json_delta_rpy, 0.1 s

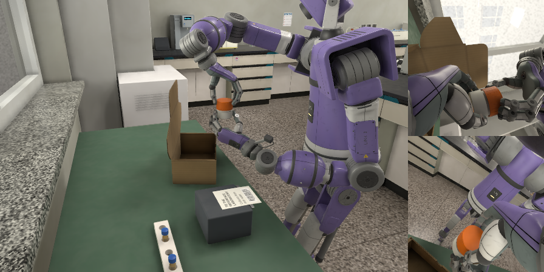R 348 7 1169, 0 0 -100, -99 -16 0, 49, tips 15 16 124, 21 80 126, 5 79 125, -12 74 122. L 345 13 1121, 14 -84 53, -99 -17 0, 49, tips 15 -16 124, 21 -80 125, 5 -80 126, -12 -73 121. Base. Camera 393 996 1455, 3 -92 -39, -100 -2 -1

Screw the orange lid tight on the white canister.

{"right": {"rotation": {"roll": 0.2, "pitch": 0.0, "yaw": -10.8}, "grip": 0.36}, "left": {"grip": 0.35}}
